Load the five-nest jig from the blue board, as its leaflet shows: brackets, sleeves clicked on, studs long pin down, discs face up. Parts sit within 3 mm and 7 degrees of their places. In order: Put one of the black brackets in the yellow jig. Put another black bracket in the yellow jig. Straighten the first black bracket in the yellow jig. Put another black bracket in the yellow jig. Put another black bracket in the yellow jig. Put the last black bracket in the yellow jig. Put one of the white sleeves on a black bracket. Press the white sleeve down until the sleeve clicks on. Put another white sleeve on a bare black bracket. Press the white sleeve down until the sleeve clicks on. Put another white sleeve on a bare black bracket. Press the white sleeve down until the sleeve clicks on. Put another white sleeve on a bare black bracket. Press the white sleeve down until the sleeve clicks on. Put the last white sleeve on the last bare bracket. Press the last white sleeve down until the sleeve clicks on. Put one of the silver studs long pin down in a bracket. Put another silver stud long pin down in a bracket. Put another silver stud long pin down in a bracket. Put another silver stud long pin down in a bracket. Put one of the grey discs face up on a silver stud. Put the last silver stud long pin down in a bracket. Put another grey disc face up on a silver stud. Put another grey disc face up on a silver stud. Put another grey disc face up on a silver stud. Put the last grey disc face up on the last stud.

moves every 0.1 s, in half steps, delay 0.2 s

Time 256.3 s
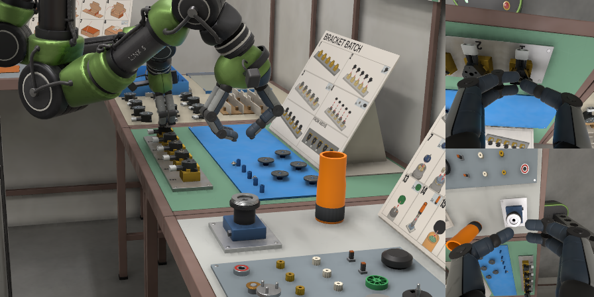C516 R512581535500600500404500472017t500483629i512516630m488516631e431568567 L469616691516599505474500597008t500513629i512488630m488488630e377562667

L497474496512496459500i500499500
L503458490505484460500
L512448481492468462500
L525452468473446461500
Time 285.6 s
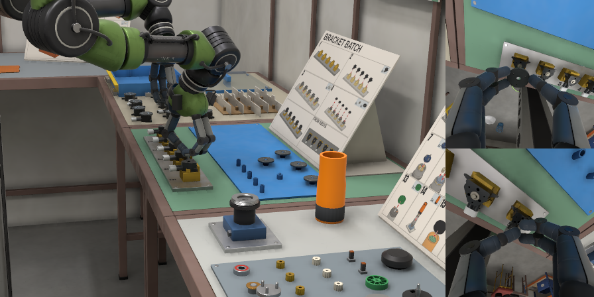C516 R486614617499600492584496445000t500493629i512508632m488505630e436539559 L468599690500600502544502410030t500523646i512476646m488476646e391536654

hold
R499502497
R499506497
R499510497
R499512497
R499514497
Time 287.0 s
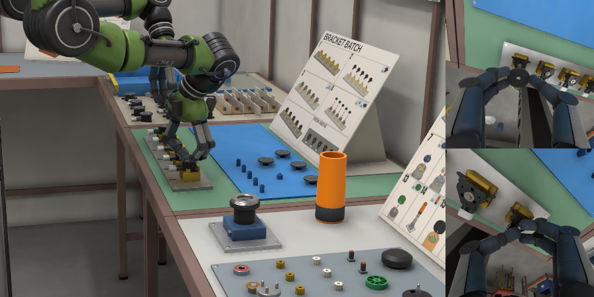C516 R486617617499600492584496445000t500493629i512508632m488505630e436539559 L468599690500600502544502410030t500523646i512476646m488476646e391536654

hold
L498510499
R498498499t500500499i500499498m500502500 L498522499
R498496499t500494500i500505499m500508501 L498532499
Rt500490500i500508499m500511500 L498532499
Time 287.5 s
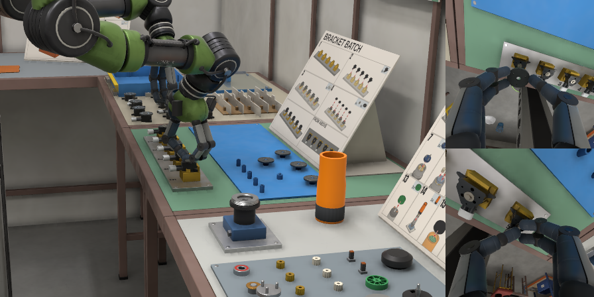C516 R486616617499600492584496445000t500493629i512508632m488505630e436539559 L468600690500600502544502410030t500523646i512476646m488476646e391536654

R498496499t500490501i500509500 L498522499
R498494499t500494500m500506500 L498512499
R499486497500502500500i500502500
R502476492500504500500
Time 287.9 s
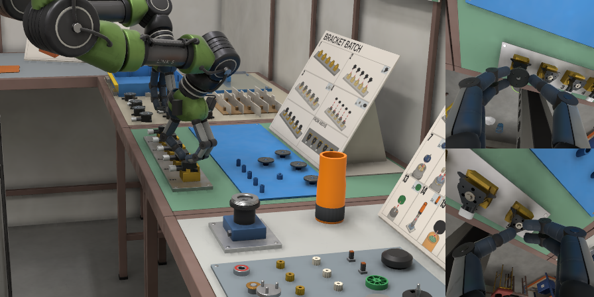C516 R486616617499600492584496445014t500483630i512515630m488515630e436539559 L468605690500600502544502410030t500523646i512476646m488476646e392536654

R508466471501514498500
R515460445501526498500
R526454410502542496500
R536448381502556496500
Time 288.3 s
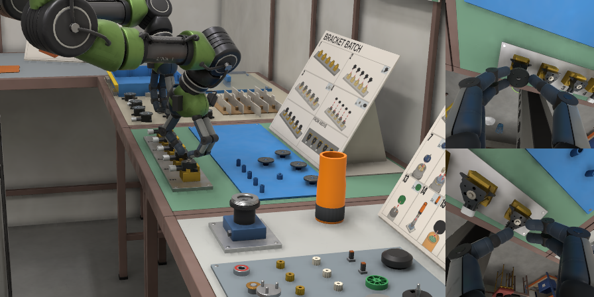C516 R487612614499600492581496442017t500482629i512516631m488517630e433539557 L468605690500600502544502410030t500523646i512476646m488476646e392536654

R542444357503566495500
R546440346503574495500
R546440341503576495500
R547440340502576496500
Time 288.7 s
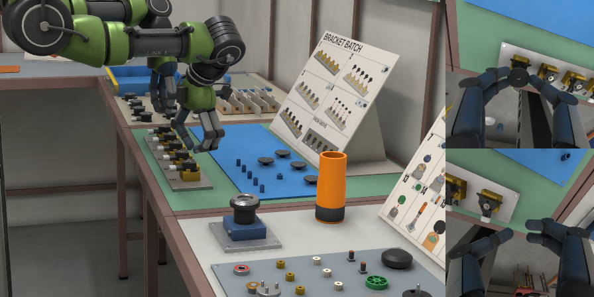C516 R493604596499600495560497420017t500482629i512516631m488517630e422538557 L468605690500600502544502410030t500523646i512476646m488476646e392536654

R547440340502576496500
R548440338502578496500 Lt500492497i500506499
R549438339501578498500
R548438340501576498500
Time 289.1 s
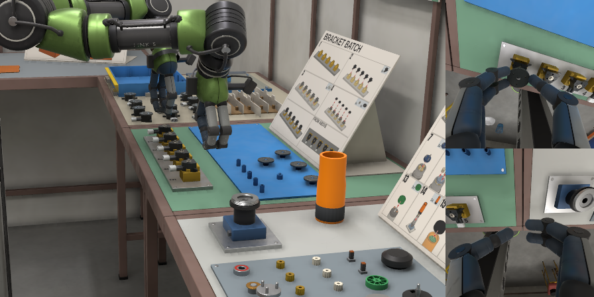C516 R501595571499600498523498403017t500482629i512516631m488517630e420537565 L468605690500600502544502410030t500523646i512476646m488476646e392536654

R544442349501572498500
R538448365501564498500
R530460394498550499500
R522472426498534499500
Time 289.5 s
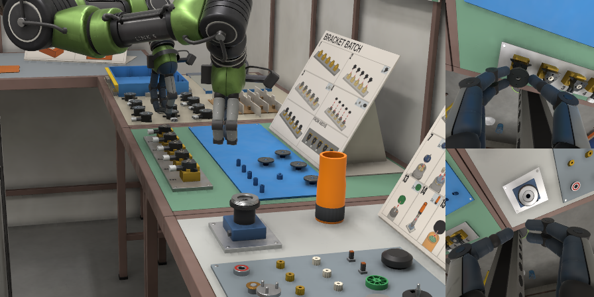C516 R508585547500600501482500402017t500482629i512516631m488517630e430539567 L468605690500600502544502410029t500522645i512476647m488476646e392536654

R512484459498520499500
hold
hold
R499496497
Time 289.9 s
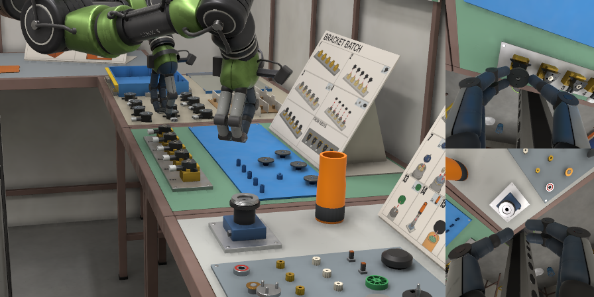C516 R512581535500600501464501407017t500482629i512516631m488517630e434539566 L468605690500600503544502410029t500522645i512476647m488476646e392536654

hold
hold
R498500499
hold
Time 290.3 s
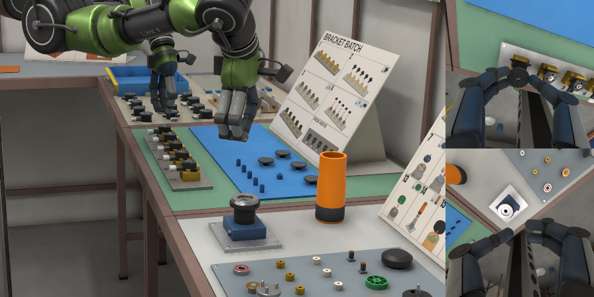C516 R512581535500600500463500407017t500482629i512516631m488517630e435539565 L468605690500600503544502410029t500522645i512476647m488476646e392536654

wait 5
L497508501
L497516501499500497500
L498526499
L498532499
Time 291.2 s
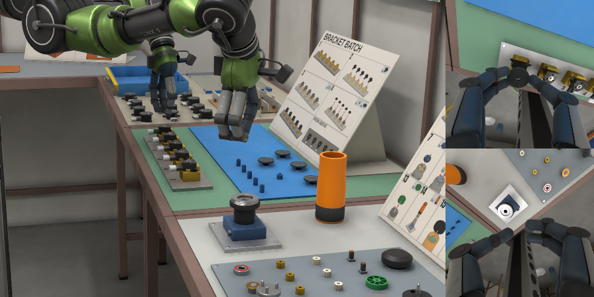C516 R512581535500600500463500407017t500482629i512516631m488517630e435539565 L468606690501600502544502410029t500522645i512476647m488476646e392536654

L498534499
L498530499
L498522499t500493498i500508498
L498516499
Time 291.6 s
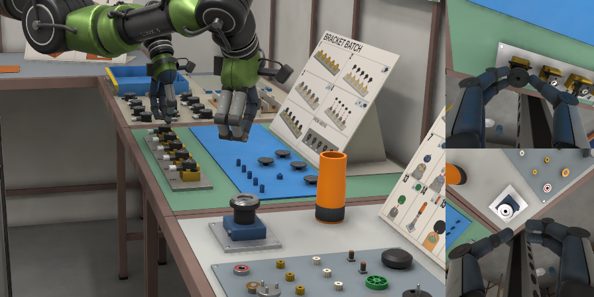C516 R512581535500600500463500407017t500482629i512516631m488517630e435539565 L468611690501600502544501410029t500522645i512476647m488476646e392536654

L497512501
L499510502501500498500
L499508502
L498508499
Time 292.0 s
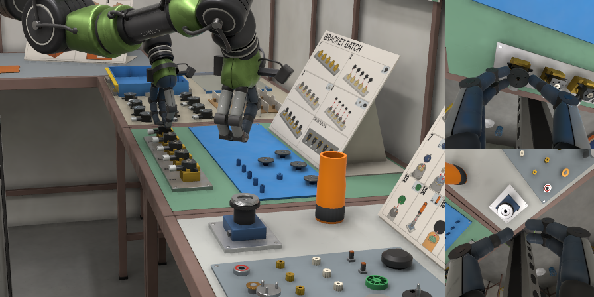C516 R512581535500600500463500407017t500482629i512516631m488517630e435539565 L468614690502600502544501410029t500523645i512476646m488476646e393536654

hold
L498502499
hold
hold
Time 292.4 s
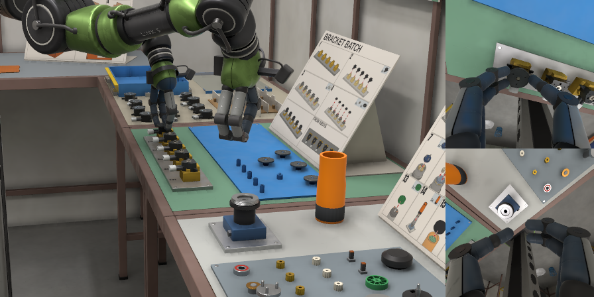C516 R512581535500600500463500407017t500482629i512516631m488517630e435539565 L468615690502600502544501410029t500523645i512476646m488476646e393536654

Lt500497499i500504499m500503499
L497498501t500499500i500501500m500501500
L497496501t500501500i500498500m500498500
L500492500t500502500i500497500m500497500
L505480498t500504500i500496500m500496500
L515468492500502500500t500507500i500494500m500494500
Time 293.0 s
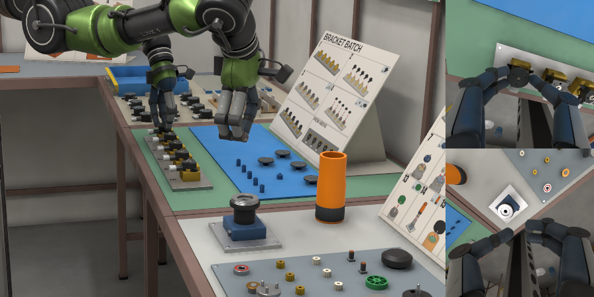C516 R512581535500600500463500407017t500482629i512516631m488517630e435539565 L468614690502600502544501410033t500525645i512474647m488474646e392536654

L542466484500504500500t500507500m500496500
L570472473499508502500i500497500
L606484460499510502500
L634492450499514502500
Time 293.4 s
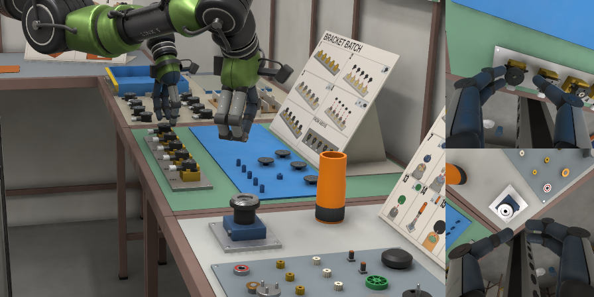C516 R512581535500600500463500407017t500482629i512516631m488517630e435539565 L473610688502600503542502409045t500532645i512469647m488469646e394537657

L652496441497516501500
L661496437497516501500
L664498436497516501500
L664498436497516501500
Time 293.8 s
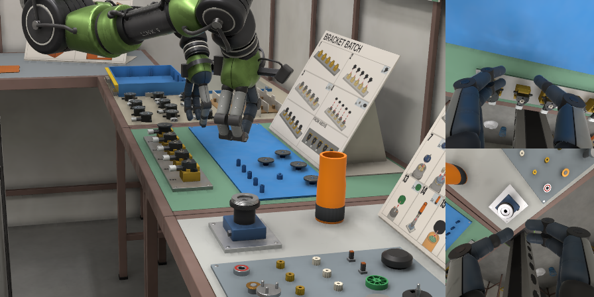C516 R512581535500600500463500407017t500482629i512516631m488517630e435539566 L496609680500600502535502406046t500532645i512469647m488469646e409539668

L664498436496516500500m500499500
L658502438496516498500
L641516444498514499500
L619532453498512499500
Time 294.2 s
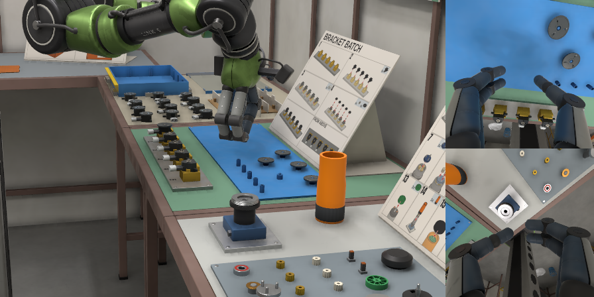C516 R512581535500600500463500407017t500482629i512516631m488517630e435539566 L522609670499600501527501404047t500533645i512469647m488469646e434537672

L583540466498508499500
L551536479498506499500
L523524490
hold
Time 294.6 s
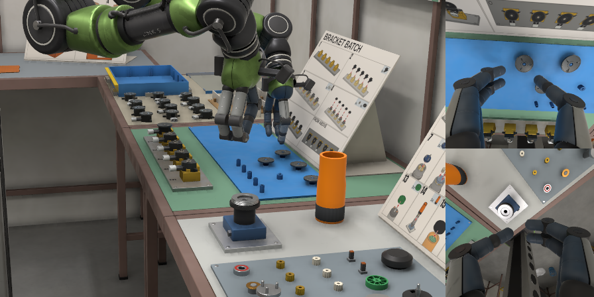C516 R512581535500600500463500407017t500482629i512516631m488517630e434539566 L538615663499600500521501402047t500533645i512469647m488468646e454529673

hold
hold
hold
hold
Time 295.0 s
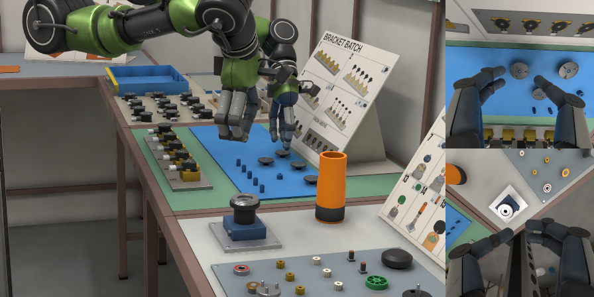C516 R512581535500600500463500407017t500482629i512516631m488517630e434539566 L539616663499600500520500402047t500533645i512469647m488468646e456528673

hold
L499504502
L499510502499500497500
L499522502
L500530500
L498530499
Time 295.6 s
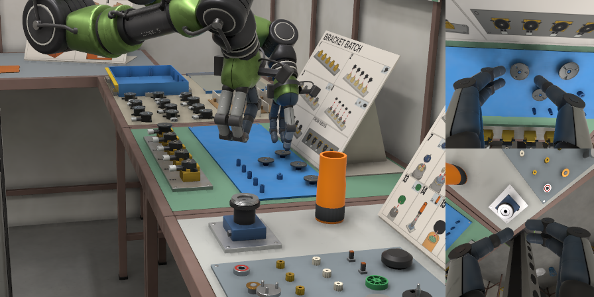C516 R512581535500600500463500407017t500482629i512516631m488517630e434539566 L540617663500600500520500402047t500533645i512469647m488468646e457528673

L497524501
L497514501
hold
R497498501
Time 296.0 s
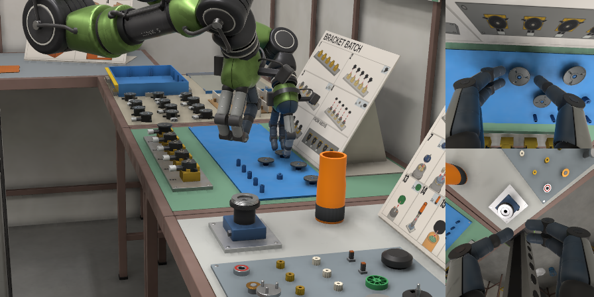C516 R512581535500600500463500407017t500482629i512516631m488517630e434539566 L540622663500600500520500402047t500533645i512469647m488468646e460526673

hold
hold
Lt500496500i500505500m500508500
Lm500510500
Lt500495500i500505500m500504500
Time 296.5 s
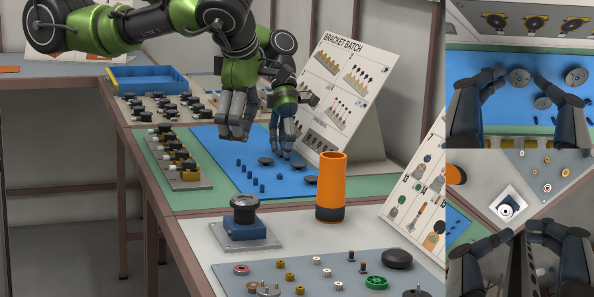C516 R512581535500600500463500407017t500482629i512516631m488517630e434539566 L540623663500600500520500402047t500532645i512469647m488469646e460526673

Lt500496500i500505500m500504500
Lt500495500i500505500
Lt500498500i500501500m500499500
Lt500497499i500502499m500502499
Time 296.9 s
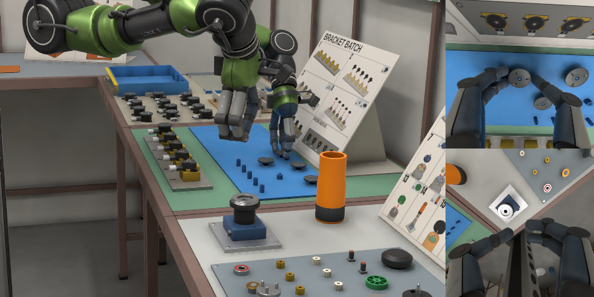C516 R512581535500600500463500407017t500482629i512516631m488517630e434539566 L540623663500600500520500402034t500527645i512475647m488476646e460526673

Lt500494499i500504499m500505499
Lt500492498i500507498m500507499
Lt500493498m500506499
L497492501t500492498i500508498m500507499
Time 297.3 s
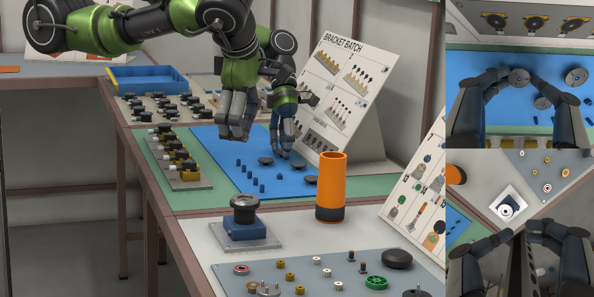C516 R512581535500600500463500407017t500482629i512516631m488517630e434539566 L540623663500600500520500402031t500525645i512476646m488477646e460526673

L496480500
L483458502500496500500
L463430506500492500500m500507498
L429418511500484500500
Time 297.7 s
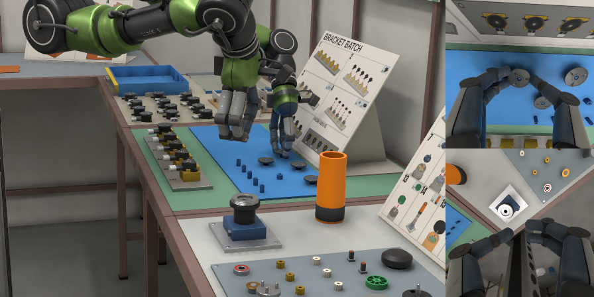C516 R512581535500600500463500407017t500482629i512516631m488517630e434539566 L539621663500600500520500402030t500524645i512477646m488477647e457527673

L392424517500476500500
L362442519500470500500
L341460521500466500500
L331472523500464500500
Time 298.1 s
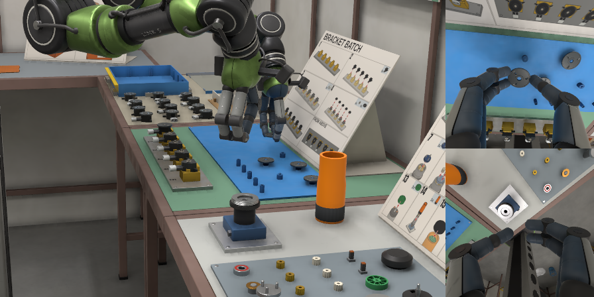C516 R512581535500600500463500407017t500482629i512516631m488517630e434539566 L529610665501600500529500404030t500524645i512477646m488478647e436536672

L328480524500462500500
L328484524499462502500
L331484523501464503500
L345486521502466501500
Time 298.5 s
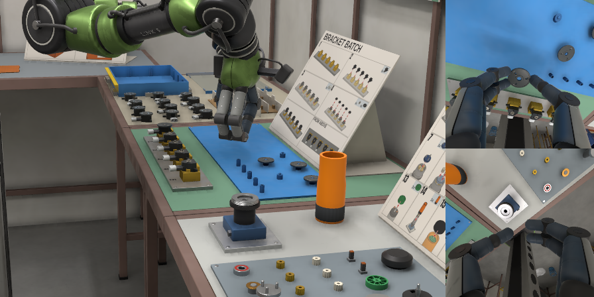C516 R512581535500600500463500407017t500482629i512516631m488517630e435539566 L503605668501600500547499412030t500524645i512477646m488478647e406539668

L365488518502470501500
L399496513500478500500
L433506508500486500500
L464512504
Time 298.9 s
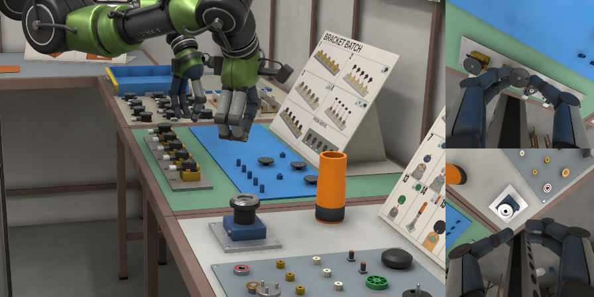C516 R512581535500600500463500407017t500482629i512516631m488517630e435539565 L479603671501600500562500422030t500524645i512477646m488478647e384535660

hold
L495506502
hold
hold
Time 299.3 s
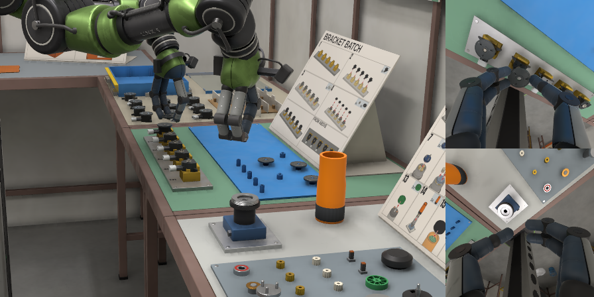C516 R512581535500600500463500407017t500482629i512516631m488517630e435539565 L473605672501600500566499425030t500524645i512477646m488478647e380533658

hold
hold
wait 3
L497508501499500502500
L497516501498502504500
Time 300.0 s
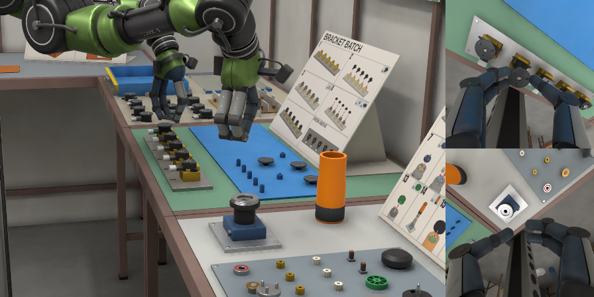C516 R512581535500600500463500407017t500482629i512516631m488517630e435539565 L473605672501600500566500425030t500524645i512477646m488478647e381534658

L497526501
L500532500500504504500
L500534500
L500530500
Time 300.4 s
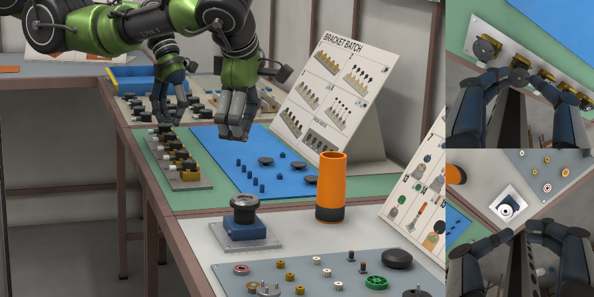C516 R512581535500600500463500407017t500482629i512516631m488517630e435539565 L473608672499600499565500424030t500524645i512477646m488478647e382534659

L499524502499502502500
L497516501
L497512501
L498510499
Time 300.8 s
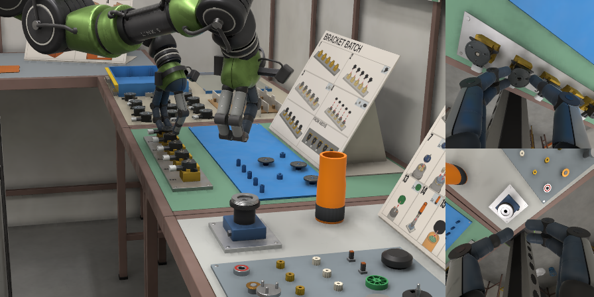C516 R512581535500600500463500407017t500482629i512516631m488517630e435539565 L473613672498600499564501423030t500524645i512477646m488478647e384535659

L498508499i500506499
L498506499
hold
hold
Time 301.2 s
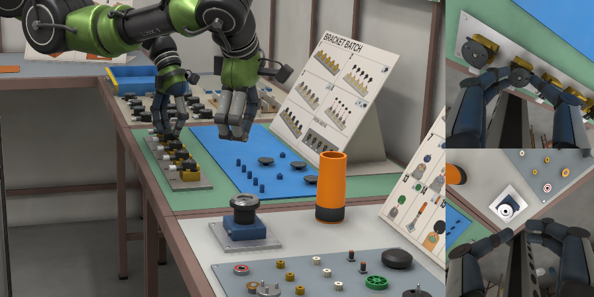C516 R512581535500600500463500407017t500482629i512516631m488517630e435539565 L473614672497600499564501423030t500524645i512477647m488478647e384535659

hold
Rt500500501m500500501
Rt500493507i500507507m500506507
Rt500475516i500524515m500524515
Rt500456516i500544516m500544516
Rt500455509i500548508m500548508
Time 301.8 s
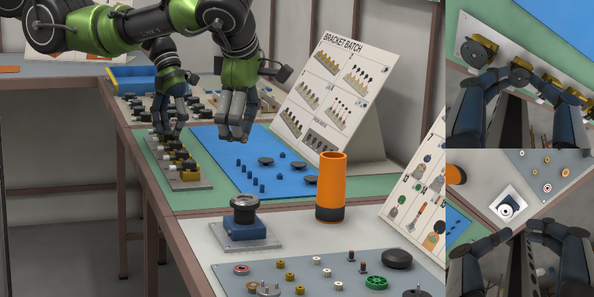C516 R512581535500600500463500407034t500473637i512525638m488525638e435539565 L473614672497600499564501423030t500524645i512477647m488478647e384535659

Ri500534501
Rt500483498i500517498m500517498 L499500502
hold
hold
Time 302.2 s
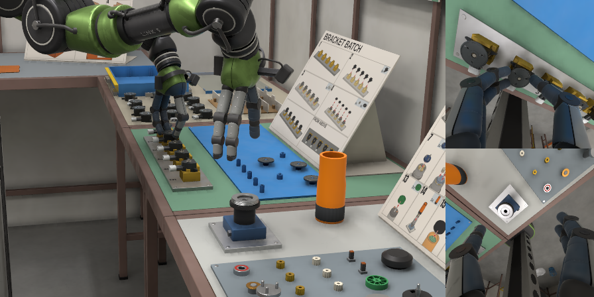C516 R512581535500600500463500407126t500428646i512572647m488572647e435539565 L473614672497600499564501423030t500524645i512477647m488478647e384535659

R503502508t500504500i500496500m500496500 Lt500494499i500505499m500505499
R508506520t500512500i500488500m500488500 L498498499t500498500i500502500m500502500
R517512538i500488500m500489500 L498496499t500501500i500499500m500499500
R526518558t500510499i500489499m500490499 L498494499t500502500i500498500m500498500
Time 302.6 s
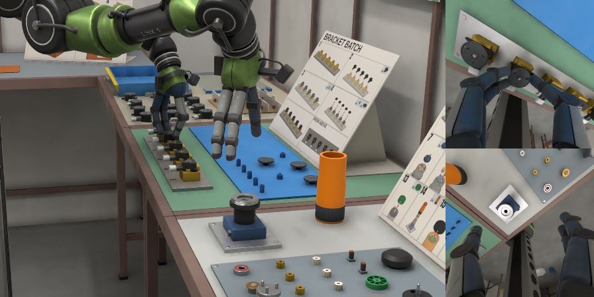C516 R513581536500600500463500407121t500430646i512568647m488569647e434539565 L473614672497600499564501423031t500525645i512477647m488477647e385535659

R537524577500500500500t500510499i500489499m500489499 L501484503500498500500t500503500i500497500m500497500
R544530593t500511500i500489500m500489500 L503474508500496500500t500504500i500496500m500496500
R549534602t500512500i500487500m500488500 L510464525500490500500t500506500i500493500m500493500
R549534606t500512500i500487500m500487500 L516460547500484500500t500504500
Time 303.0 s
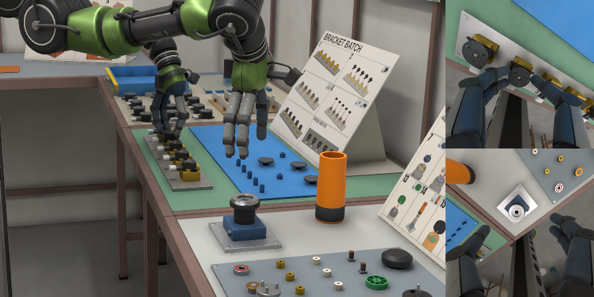C516 R518585546500600500463500407092t500444646i512553646m488554646e433539565 L473613673497600499564501423037t500528645i512474647m488474647e384535659

R551534607t500511500i500488500m500488500 L530454574501474498500
R551534607t500512500i500488500m500488500 L534452596501466498500
R551536607t500512500i500489500m500488500 L534448612503460499500
R551536607t500506500i500495500m500495500 L527444618503458499500
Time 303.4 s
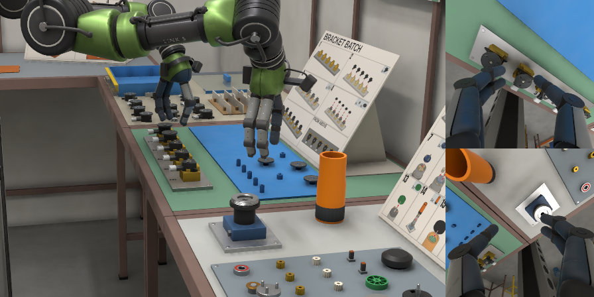C516 R526590563499600499463499407064t500458646i512539646m488540647e435539563 L477606682498600499573501432046t500532645i512468647m488469647e389536657

R551534607t500505500i500496500m500495500 L514442617503456499500
R550534609m500498500 L495442614503454499500
R551534607t500505499i500496500m500496500 L475442611503454499500
R551534607t500502500i500499500m500499500 L458442604503454499500
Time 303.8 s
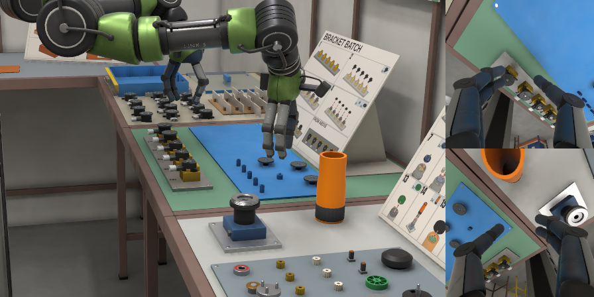C516 R534596580499600499463499407049t500466646i512532646m488533647e442539562 L480597701499600499587500451047t500532645i512468647m488468647e397538657

R549534606m500499500 L442442600503454499500
R549534606 L427444593500456500500
R550536604 L421448583500460500500
R549538602 L425454572502464501500
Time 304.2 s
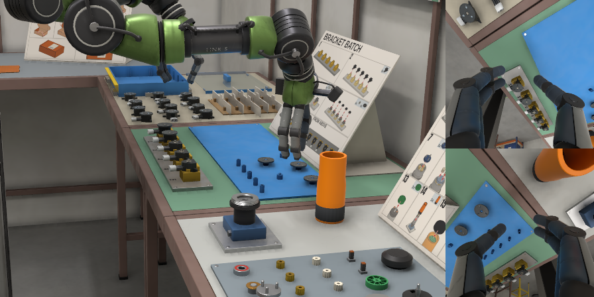C516 R543602597499600499462499407046t500468646i512531647m488531647e452539564 L472588717500600499597500474047t500532645i512468647m488468647e401538655

R543548592 L439464552502472501500i500501500
R535558576 L455476535502480501500
R523558552 L472486519
R513546531
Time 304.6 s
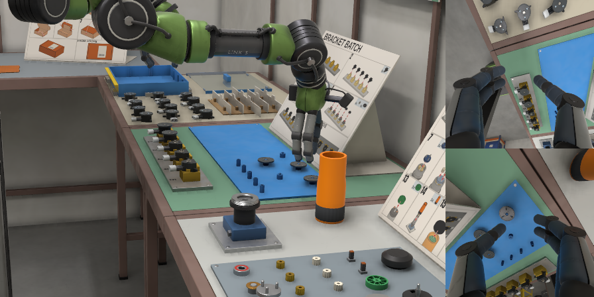C516 R550610612499600499463499407046t500468646i512531647m488531647e463536570 L462582727500600499600500491047t500532645i512468647m488468647e403538654

R506528514
hold
hold
hold
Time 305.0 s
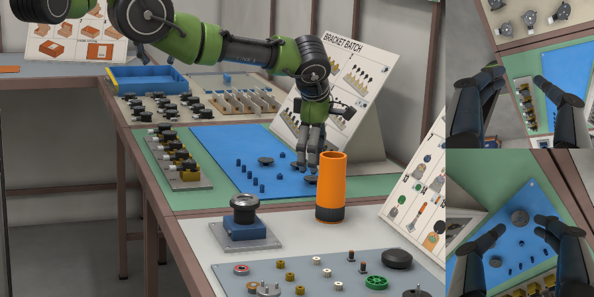C516 R552616616500600500462500407046t500468646i512531647m488531647e468535572 L461581728500600500600500493046t500532645i512469647m488468647e404538653

R498500499500498500500
hold
hold
hold
R498498499500504500500
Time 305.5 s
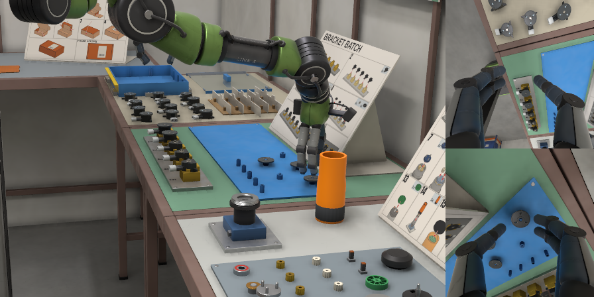C516 R552616616500600500463500407046t500468646i512531647m488531647e468535572 L461581728500600500600500493046t500532645i512469647m488468647e404538654

R498498499500508500500
R498498499500518500500
R499498497500526500500
R499498497501534498500
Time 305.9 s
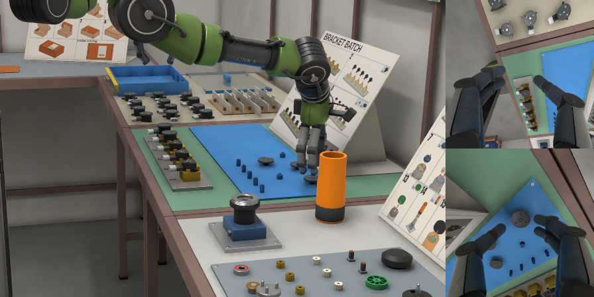C516 R552616616499600500460500409046t500468646i512531647m488531647e468535572 L461581728500600500600500493046t500532645i512469647m488468647e404538654

R501500498501538498500
R501504498501536498500
R501510498501530498500
R499522497500522500500
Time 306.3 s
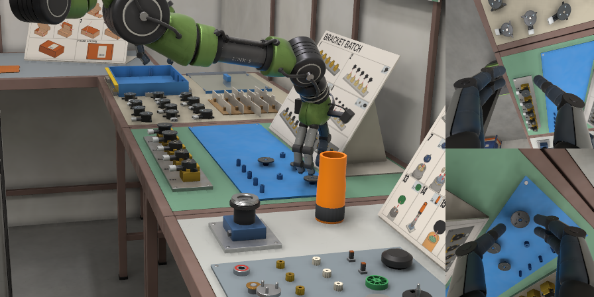C516 R552616616500600500443500418046t500468646i512531647m488531647e465535572 L461581728500600500600500493046t500532645i512469647m488468647e404538654

R498532499500514500500
R498532499
R498526499
R498516499
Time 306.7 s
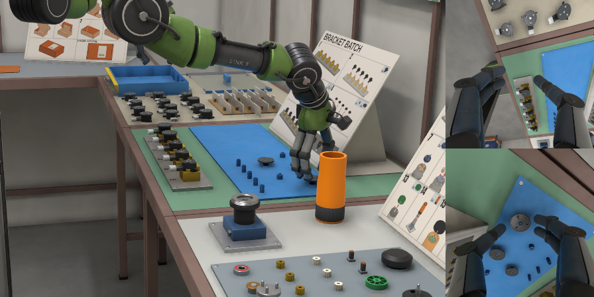C516 R552621616499600500435500424046t500468646i512531647m488531647e466535572 L461581728500600500600500493046t500532645i512469647m488468647e404538654

hold
hold
hold
Rt500505500i500496500m500496500
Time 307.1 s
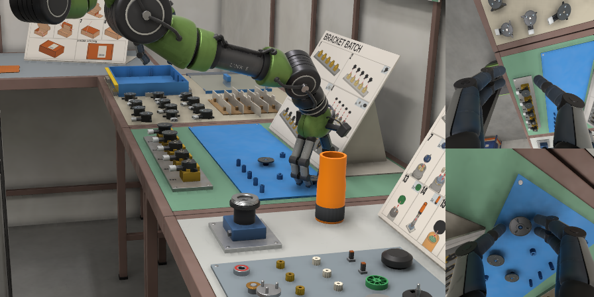C516 R552623616500600500435500424046t500468646i512531647m488531647e466535573 L461581728500600500600500493046t500532645i512469647m488468647e404538654

Ri500495500m500495500
Rt500506500i500495500m500495500
Rt500505500i500495500m500495500
Rt500504500i500495500m500495500
Rt500503499i500498500m500497500
